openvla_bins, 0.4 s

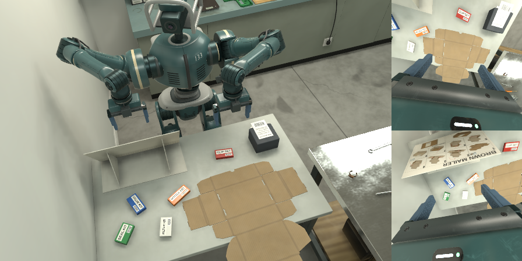R -246 -30 1176, 8 65 76, 96 -24 11, 110. L 136 -46 1157, 8 65 76, 96 -24 11, 110. Base. Camera 1284, -8 -65 -76

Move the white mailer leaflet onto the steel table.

128 128 128 128 128 128 255 128 128 128 128 128 128 255 148 116 126
